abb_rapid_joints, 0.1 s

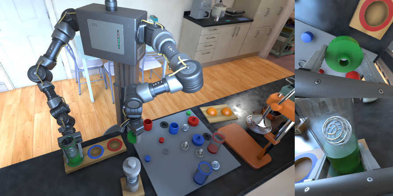R joints 54 12 -108 67 22 -14 -110, 629 56 40, 66 67 -35, 71 -70 0, 56. L joints 87 43 -112 113 -68 -11 124, 443 299 108, -1 0 -100, -56 -83 0, 68. Torso joints 933. Base. Camera 945 514 835, -73 -22 -65, -34 94 5
T_ROB_R: MoveAbsJ [53.5,12.0,-108.4,67.2,21.8,-14.5,-109.7], vmax, fine, tool0;
T_ROB_R: g_MoveTo 55.6;
T_ROB_L: MoveAbsJ [87.3,43.4,-112.5,113.1,-68.3,-10.8,124.2], vmax, fine, tool0;
T_ROB_L: g_MoveTo 67.8;
Set_torso [933.3];
Set_base [0.0,0.0,0.0];

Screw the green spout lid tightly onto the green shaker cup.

T_ROB_R: MoveAbsJ [53.5,12.0,-108.4,67.1,21.8,-14.4,-109.7], vmax, fine, tool0;
T_ROB_R: g_MoveTo 45.8;
T_ROB_L: MoveAbsJ [91.1,37.1,-111.1,109.8,-70.5,-5.7,133.8], vmax, fine, tool0;
T_ROB_L: g_MoveTo 61.9;
